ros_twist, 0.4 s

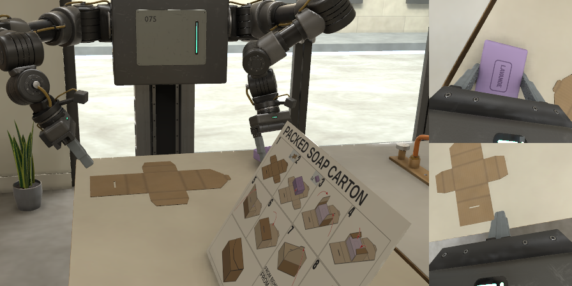R 615 -248 105, -2 54 -84, 100 4 0, 0. L 453 257 34, 41 14 -90, 33 -94 0, 84. Base. Camera 1811 -188 550, -93 18 -32, 19 98 2

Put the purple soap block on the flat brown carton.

right_twist: {linear: {x: 0.000, y: 0.000, z: 0.000}, angular: {x: 0.00, y: 0.00, z: 0.00}}
right_gripper: {position: 0.000}
left_twist: {linear: {x: 0.000, y: 0.001, z: 0.073}, angular: {x: 0.00, y: 0.00, z: 0.00}}
left_gripper: {position: 0.066}
cmd_vel: {linear: {x: 0.000, y: 0.000}, angular: {z: 0.000}}
